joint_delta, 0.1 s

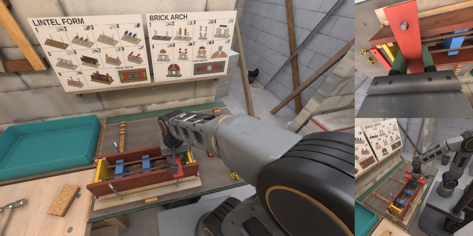R joints -21 -10 135 0 56 20, 320 99 175, 0 0 -100, -1 100 0, 35. Torso joints 525. Base. Head -12 44. Camera 21 150 677, 70 -15 -69, -21 -98 0

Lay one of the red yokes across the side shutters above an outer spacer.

R501513514500472499465 B500500500
